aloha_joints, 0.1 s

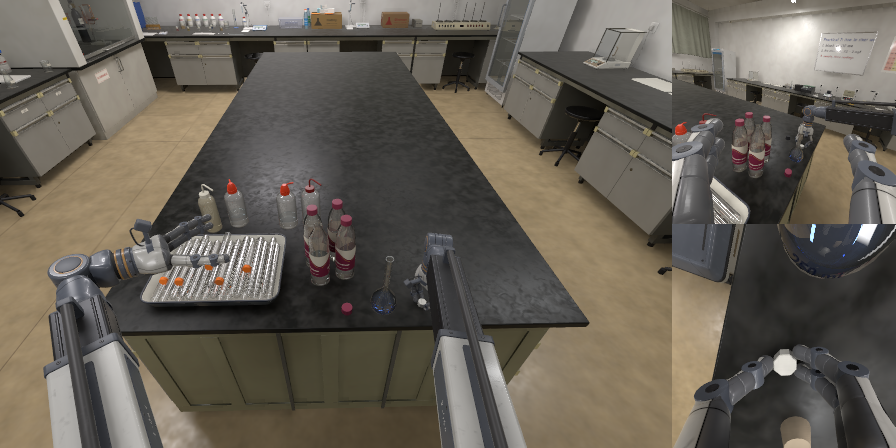R joints 11 79 229 0 -78 -33, 677 -290 18, 0 0 -100, 93 38 0, 20, tips 0 -19 146, 12 18 147, -12 18 147. L joints 36 92 80 86 -98 6, 571 251 391, 48 -88 -7, -87 -48 7, 126, tips 0 75 145, 12 -74 147, -12 -74 147. Torso joints 661. Camera 47 -2 862, 77 -2 -64, -2 -100 0
[0.630, 1.607, 0.080, 1.505, -1.704, 0.101, 1.00, 0.000, 0.075, 0.145, 0.012, -0.074, 0.147, -0.012, -0.074, 0.147, 0.191, 1.373, 0.229, 0.004, -1.369, -0.580, 0.16, 0.000, -0.019, 0.146, 0.012, 0.018, 0.147, -0.012, 0.018, 0.147, 0.661]

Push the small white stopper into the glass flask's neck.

[0.630, 1.607, 0.080, 1.505, -1.704, 0.101, 1.00, 0.000, 0.075, 0.145, 0.012, -0.074, 0.147, -0.012, -0.074, 0.147, 0.190, 1.373, 0.229, 0.004, -1.369, -0.580, 0.03, 0.000, -0.011, 0.143, 0.012, 0.012, 0.145, -0.012, 0.012, 0.145, 0.661]
